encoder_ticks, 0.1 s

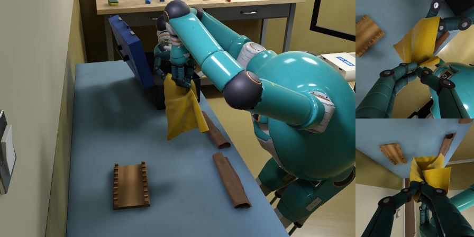R joints 134 87 -79 115 138 -46 -120, 478 -54 268, 14 81 -56, -99 17 0, 0, tips 0 -4 145, 12 -1 146, -12 3 147. L joints 143 54 -66 86 -53 108 -62, 438 48 294, -15 -14 -98, -73 -65 20, 0, tips 0 9 144, 12 -3 146, -12 -3 145. Torso joints 336. Base. Camera 688 1075 788, -18 -84 -51, -98 21 0
3572,3039,1151,3360,3619,1523,686,0,0,-4,145,12,-1,146,-12,3,147,3672,2660,1293,3032,1450,3272,1345,0,0,9,144,12,-3,146,-12,-3,145,336,0,0,2048

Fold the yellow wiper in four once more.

3592,3030,1161,3328,3621,1467,694,0,0,17,133,12,-16,137,-12,-16,137,3670,2661,1293,3035,1449,3270,1346,0,0,-9,135,12,12,138,-12,10,138,336,0,0,2048
